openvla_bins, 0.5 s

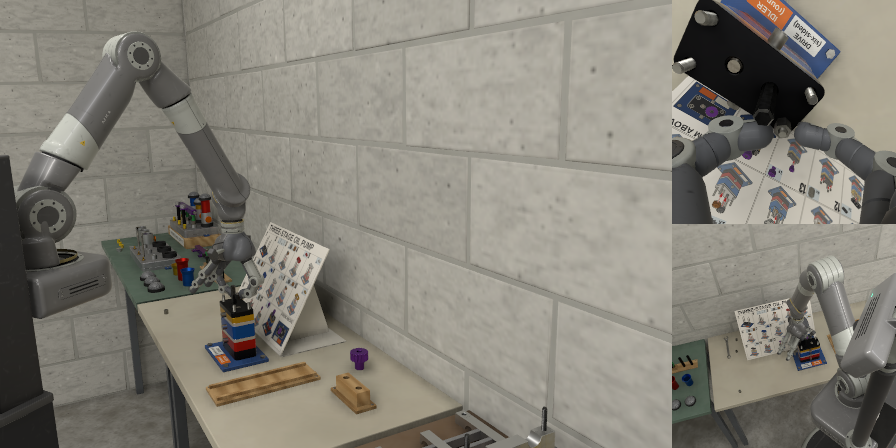R -261 190 1575, 3 98 21, -88 -7 48, 17, tips 0 -21 157, 30 125 157, 0 19 160, -30 125 157. Base. Camera 645, -3 -98 -21

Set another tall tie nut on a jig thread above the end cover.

113 103 138 129 130 128 39 128 126 128 128 128 128 128 130 129 128 128 128 128 128 128
